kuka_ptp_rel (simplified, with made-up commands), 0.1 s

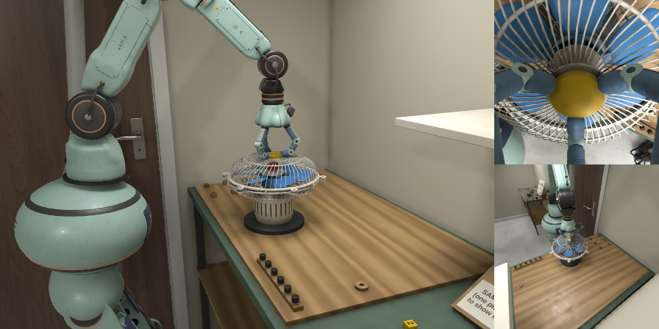R joints 12 20 110 2 45 74, 439 -93 208, -1 1 -100, 5 -100 -1, 43, tips 0 -29 132, 26 14 132, -26 14 131. Torso joints 307. Base. Camera 18 -1115 494, 31 91 -27, 94 -33 -3

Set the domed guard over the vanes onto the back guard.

PTP_REL {A1 0.00, A2 0.07, A3 -0.04, A4 0.00, A5 -0.03, A6 0.00}
GRIP(28.1)
